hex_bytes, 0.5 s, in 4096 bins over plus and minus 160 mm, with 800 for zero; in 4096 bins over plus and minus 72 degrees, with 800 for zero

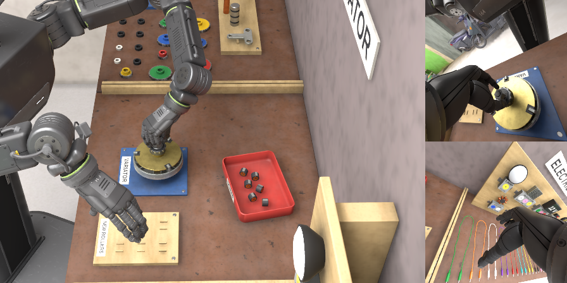R -156 893 712, 0 100 0, 92 0 -39, 81, tips 13 -10 103, 18 89 104, 3 90 105, -11 90 102, -24 88 86. L -125 1122 1146, 0 100 1, 89 -1 45, 16, tips 13 -20 105, 14 -59 106, 5 -36 58, -8 -33 51, -18 -33 46. Base. Camera 1235, 1 70 71, 100 -1 0

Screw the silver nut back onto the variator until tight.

80C7FF7FC80080080000080080080080080080080080080080080080080080080080380D7FE7FF7FF1EFCD18008008007F47F67F38007FF81D8018028187FB80481E800800800
